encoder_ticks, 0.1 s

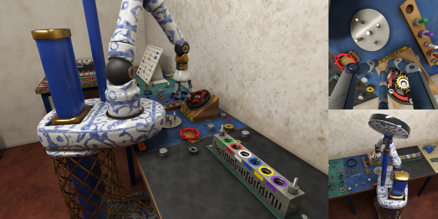R joints -68 23 -30 127 19 34 -23, 326 233 136, 0 -1 -100, 69 73 -1, 26, tips 0 -21 146, 18 10 146, -18 10 147. Torso joints 578. Base. Camera 219 -753 509, 1 91 -41, 100 -2 -4
1276,2308,1708,3498,2268,2438,1786,26,0,-21,146,18,10,146,-18,10,147,578,0,0,2048

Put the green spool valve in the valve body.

1173,2339,1716,3464,2296,2445,1925,25,0,-21,146,18,10,146,-18,11,147,578,0,0,2048
